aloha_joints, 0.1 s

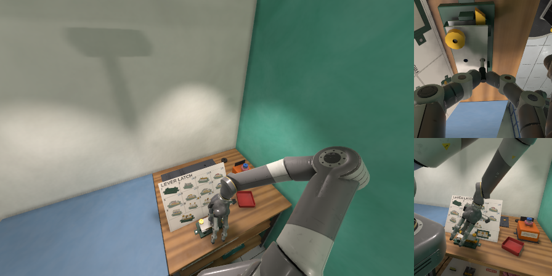R joints 62 54 63 134 -61 42 -163, 399 60 98, -11 34 -93, -98 -19 5, 3, tips 0 -14 174, 30 95 177, 0 12 178, -30 94 176. Torso joints 818. Base. Camera 28 143 906, 82 -13 -56, -15 -99 0
[1.075, 0.944, 1.094, 2.347, -1.073, 0.740, -2.844, 0.02, 0.000, -0.014, 0.174, 0.030, 0.095, 0.177, 0.000, 0.012, 0.178, -0.030, 0.094, 0.176, 0.818, 0.000, 0.000, 0.000]

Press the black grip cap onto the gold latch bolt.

[1.073, 0.946, 1.093, 2.345, -1.073, 0.741, -2.845, 0.00, 0.000, 0.007, 0.164, 0.030, 0.094, 0.177, 0.000, -0.021, 0.159, -0.030, 0.094, 0.176, 0.818, 0.000, 0.000, 0.000]
